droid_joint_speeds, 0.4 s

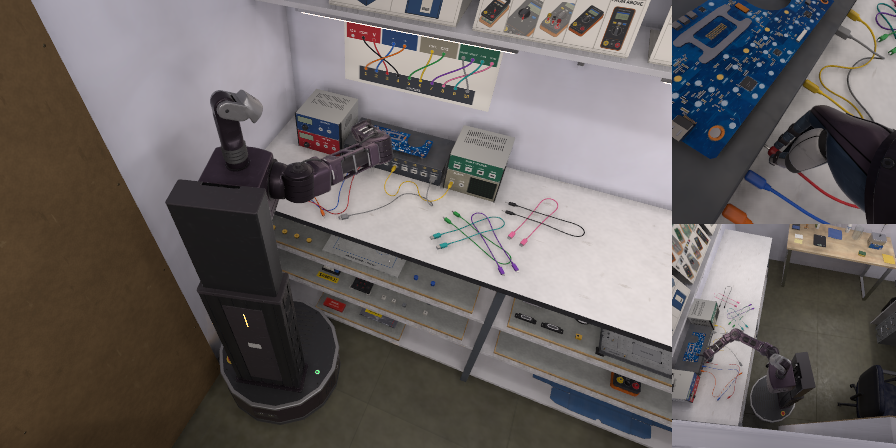R joints 80 45 -108 71 75 -61 146, 583 -293 851, 37 41 -83, -19 -84 -50, 5, tips 14 29 106, 17 48 107, 0 45 106, -11 40 103, -24 40 92. Torso joints 694. Base. Camera -845 -461 2125, 64 14 -76, 18 -98 -3

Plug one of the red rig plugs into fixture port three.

[-0.02, -0.07, 0.03, -0.17, 0.05, 0.00, -0.11, 1.00, 0.001, 0.002, 0.000, -0.001, -0.003, 0.000, 0.000, 0.000, 0.000, 0.000, 0.000, 0.000, 0.000, 0.000, 0.000, 0.000, 0.000, 0.000, 0.000]
